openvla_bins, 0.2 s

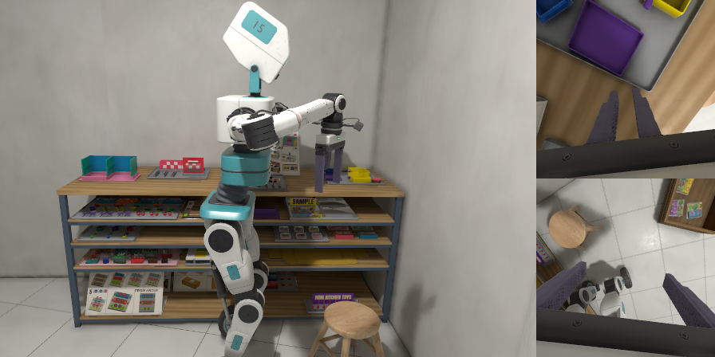R 196 17 1227, -2 97 26, -54 20 -81, 128. L 326 -75 2133, -3 97 25, 61 22 -76, 23. Base. Camera 565, 2 -97 -26

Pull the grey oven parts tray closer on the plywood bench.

128 128 128 128 128 128 255 144 141 121 128 156 136 46 128 128 128
